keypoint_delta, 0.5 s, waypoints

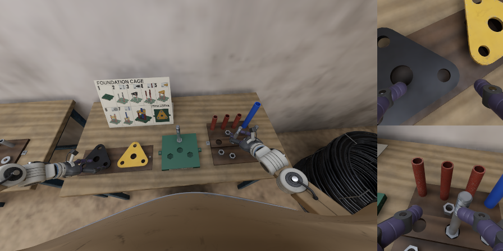R 241 601 339, -19 58 79, 97 0 23, 40, tips 0 -29 146, 0 28 147. L -469 703 219, 33 85 42, 90 -14 -42, 80, tips 0 49 146, 0 -48 147. Base. Head -5 57. Camera 774, 0 84 54, 100 0 0

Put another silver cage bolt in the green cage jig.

R523506495512499510523499499t500500500i500500500 L500500500504500498496501502t500500499i500500500 B500500500 E500499
